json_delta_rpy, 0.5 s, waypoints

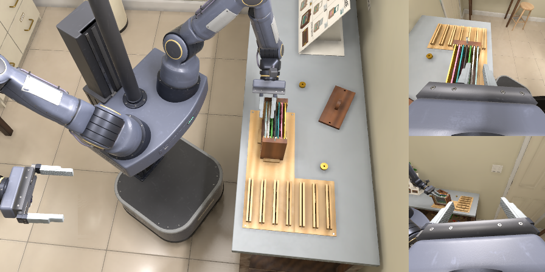R 230 -433 1313, 78 59 -21, 62 -77 16, 110. L 397 218 955, 41 -70 -58, -86 -51 0, 28. Base. Camera 731 -474 2169, -33 36 -87, 80 60 -6

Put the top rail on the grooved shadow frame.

{"right": {"position": {"x": -0.9, "y": -0.2, "z": 0.1}}, "left": {"position": {"x": 12.3, "y": 15.5, "z": 46.7}, "rotation": {"roll": 7.2, "pitch": 3.7, "yaw": -17.7}, "grip": 0.36}}
